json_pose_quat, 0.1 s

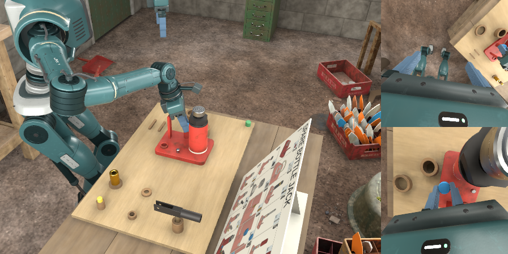R 449 -368 78, 32 -3 -95, -11 -99 0, 26. L 413 -54 287, 0 0 -100, 0 -100 0, 110. Base. Camera 296 -1338 828, 14 78 -61, 99 -17 0
{"right": {"position": [0.449, -0.368, 0.078], "rotation": [0.008, 0.985, -0.052, 0.163], "gripper": 0.026}, "left": {"position": [0.413, -0.054, 0.287], "rotation": [0.000, 1.000, 0.000, 0.000], "gripper": 0.110}, "base": [0.000, 0.000, 0.000]}

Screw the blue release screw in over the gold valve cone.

{"right": {"position": [0.449, -0.368, 0.074], "gripper": 0.000}}
